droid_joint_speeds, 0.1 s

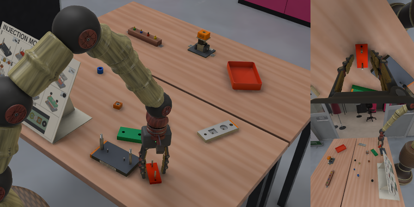R joints 2 23 21 103 -1 34 -64, 565 -18 25, -1 -1 -100, -89 46 1, 58. Torso joints 233. Base. Camera -122 -800 1100, 52 60 -61, 78 -62 5

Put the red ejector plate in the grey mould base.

[0.00, 0.00, 0.00, 0.00, 0.00, 0.00, 0.00, 0.86, 0.000, 0.000, 0.000, 0.00]
